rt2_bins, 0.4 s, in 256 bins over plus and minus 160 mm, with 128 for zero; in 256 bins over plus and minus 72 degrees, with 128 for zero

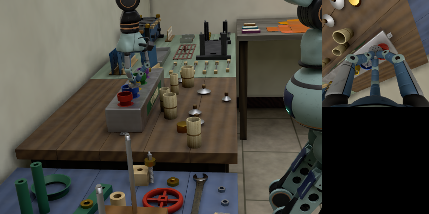R 569 179 971, 0 0 -100, 93 37 0, 4, tips 0 -10 146, 9 5 146, -9 4 146. Base. Camera 252 1434 1352, 17 -92 -35, -98 -16 -6

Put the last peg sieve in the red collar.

0 152 132 124 128 128 133 255 128 128 128 128 128 128 128 128 128 128 128 128
